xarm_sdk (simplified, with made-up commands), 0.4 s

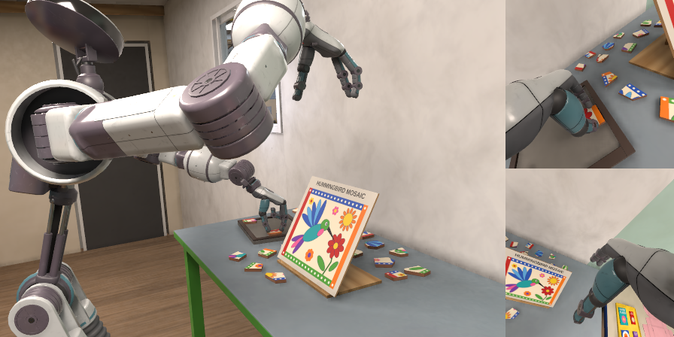R 649 -244 546, 0 0 -100, 100 0 0, 119, tips 21 -14 152, 30 130 154, 6 130 155. L 658 298 45, -3 -16 -99, -99 14 1, 19, tips 21 -29 153, 23 -81 155, 9 -56 79. Base. Camera 221 -1223 538, 23 96 -16, 97 -24 -6
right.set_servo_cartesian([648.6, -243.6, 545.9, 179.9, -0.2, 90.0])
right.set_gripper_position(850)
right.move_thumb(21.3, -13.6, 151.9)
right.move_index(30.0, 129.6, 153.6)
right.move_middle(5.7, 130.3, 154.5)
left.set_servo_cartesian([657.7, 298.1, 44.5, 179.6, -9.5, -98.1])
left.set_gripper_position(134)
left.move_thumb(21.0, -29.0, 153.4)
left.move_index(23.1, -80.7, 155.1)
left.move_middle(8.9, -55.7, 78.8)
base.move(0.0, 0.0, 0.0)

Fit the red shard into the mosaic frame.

right.set_servo_cartesian([648.4, -243.6, 546.1, 179.9, -0.2, 90.0])
left.set_servo_cartesian([657.2, 298.3, 42.7, 179.6, -9.5, -98.1])
left.set_gripper_position(27)
left.move_thumb(23.0, -47.0, 149.4)
left.move_index(26.1, -63.7, 150.1)
left.move_middle(8.9, -54.9, 79.4)
base.move(0.0, -0.1, 0.0)
